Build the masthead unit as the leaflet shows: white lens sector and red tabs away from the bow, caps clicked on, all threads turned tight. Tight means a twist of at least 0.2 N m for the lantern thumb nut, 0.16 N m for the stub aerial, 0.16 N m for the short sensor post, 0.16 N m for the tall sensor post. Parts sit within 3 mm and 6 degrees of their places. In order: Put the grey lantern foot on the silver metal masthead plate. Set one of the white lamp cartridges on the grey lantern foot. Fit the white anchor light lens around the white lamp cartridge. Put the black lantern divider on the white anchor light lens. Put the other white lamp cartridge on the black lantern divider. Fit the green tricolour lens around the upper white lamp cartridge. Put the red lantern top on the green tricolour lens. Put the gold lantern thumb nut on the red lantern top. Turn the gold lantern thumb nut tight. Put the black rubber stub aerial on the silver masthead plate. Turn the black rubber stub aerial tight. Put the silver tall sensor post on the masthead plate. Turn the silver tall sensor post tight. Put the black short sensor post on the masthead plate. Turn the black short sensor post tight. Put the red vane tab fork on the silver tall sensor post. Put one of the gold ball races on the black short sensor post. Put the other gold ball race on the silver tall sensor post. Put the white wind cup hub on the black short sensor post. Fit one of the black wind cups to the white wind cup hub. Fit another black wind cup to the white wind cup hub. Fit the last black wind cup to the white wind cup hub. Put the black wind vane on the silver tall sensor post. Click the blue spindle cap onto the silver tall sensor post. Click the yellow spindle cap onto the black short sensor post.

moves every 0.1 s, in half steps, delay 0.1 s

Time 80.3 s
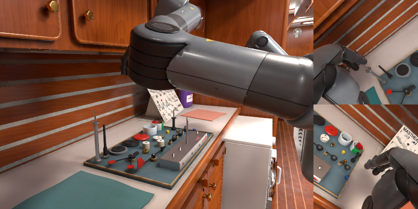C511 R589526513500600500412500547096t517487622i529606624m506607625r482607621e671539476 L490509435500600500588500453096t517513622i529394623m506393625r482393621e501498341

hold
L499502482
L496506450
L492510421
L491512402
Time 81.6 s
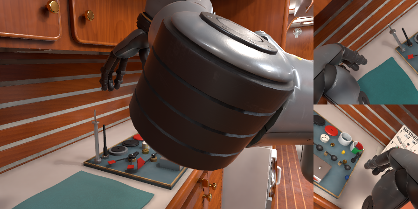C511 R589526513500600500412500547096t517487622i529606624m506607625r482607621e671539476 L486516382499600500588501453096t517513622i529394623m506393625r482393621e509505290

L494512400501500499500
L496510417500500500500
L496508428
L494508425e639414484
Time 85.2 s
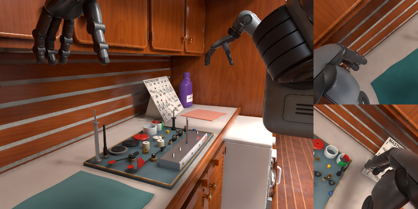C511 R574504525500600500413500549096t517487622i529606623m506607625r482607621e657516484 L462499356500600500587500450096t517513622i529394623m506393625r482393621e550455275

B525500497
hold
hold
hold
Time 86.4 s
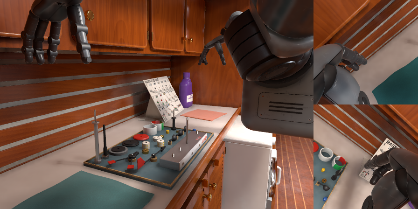C511 R569503529500600500414500550082t517487622i529606624m506567614r485575618e649516489 L456498360499600500586501450096t517513622i529394623m506393625r482393621e538455282

Rm500488474
Rm500497492
Rm500499495r500499494
Rr500501495
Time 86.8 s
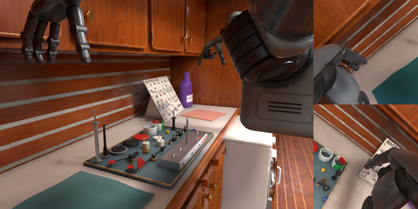C511 R569503529500600500414500550071t517487622i529605624m506544578r487539571e649516489 L455498361500600500586500450096t517513622i529394623m506393625r482393621e538455282

R483504492499496501500
R458510483496490502500
R435528472496484502500
R421550464496482502500
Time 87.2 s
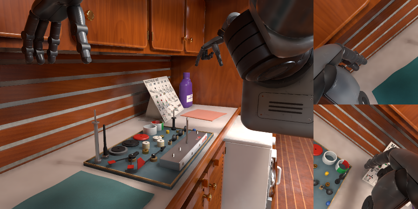C511 R563505526499600498411500546071t517487622i529605624m506544575r487540567e648515490 L456498361499600500586501450096t517513622i529394623m506393625r482393621e538455282

R414564460494480503500
R409568459493478504500
R405568458493476504500
R407568459493478504500e474472525
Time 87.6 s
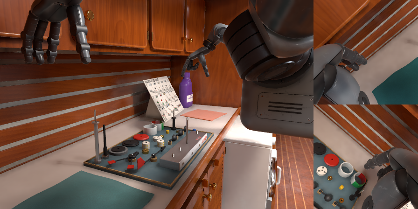C511 R544518518499600493405501532071t517487622i529605624m506544575r487540567e645514493 L455498361499600500586501450096t517513622i529394623m506393625r482393621e538455282

R407570459493478504500e468468528
R405570458493478504500e453470533
R404570457493478504500e443476534
R405570458493478504500e428498534
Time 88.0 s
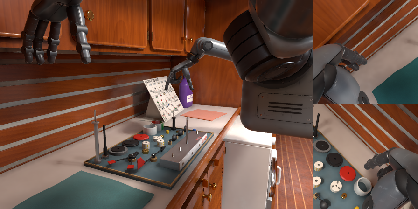C511 R525533509499599488401501516071t517487622i529605624m506544575r487540567e637507499 L455498361499600500586501450096t517513622i529394623m506393625r482393621e538455282

R405570458492478503500e416536528
R404568459492478503500e406564519
R404570457493476502500
R404572454493476502500
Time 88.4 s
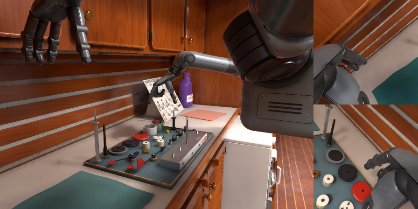C511 R505548500501598481400501499071t517487622i529605624m506544575r487540567e620512505 L455498361499600500586501450096t517513622i529394623m506393625r482393621e538455282

R404570454493478502500
R404570457493478502500
R404570457493478502500
R405570455494478500500
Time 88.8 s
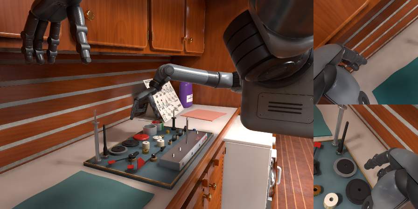C511 R485563491505597476402501482071t517487622i529605624m506544575r487540567e597525504 L455498361499600500586501450096t517513622i529394623m506393625r482393621e538455282

R405568455494478500500
R408566458494478500500
R424558464496482499500
R442548471497486500500
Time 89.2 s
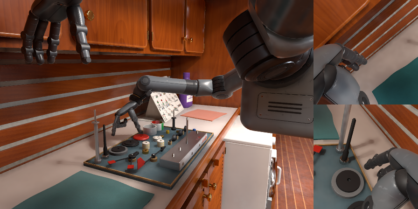C511 R465577482511595472406501467071t517487622i529605624m506544575r487540567e573530496 L455498361499600500586501450096t517513622i529394623m506393625r482393621e538455282

R467530483499492501500
R489512495
hold
R501500499500500500500
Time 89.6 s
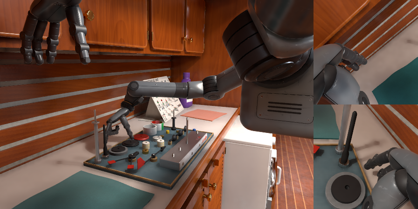C511 R459583479512595472408500462071t517487622i529605624m506544575r487540567e562530489 L455498361500600500586500450096t517513622i529394623m506393625r482393621e538455282

hold
R499500499
Re499480513
R500498500e499456527
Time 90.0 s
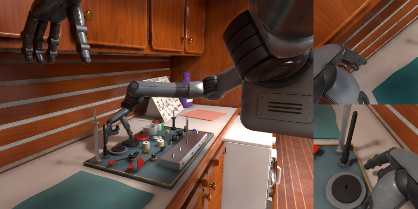C511 R459583479512595472408501462071t517487622i529605624m506544575r487540567e562530489 L455498361500600500586500450096t517513622i529394623m506393625r482393621e538455282

Re497444530
Re492442526
Re489440520
Re486440515
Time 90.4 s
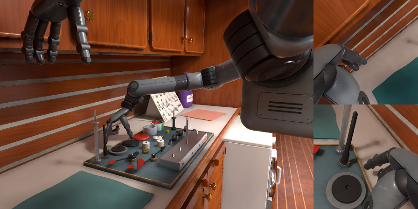C511 R460583479512595472408501462071t517487622i529605624m506544575r487540567e561519495 L456498361500600500586500450096t517513622i529394623m506393625r482393621e538455282

Re482442508
Re479444502
Re480448498
R501500501500498500500e477452492
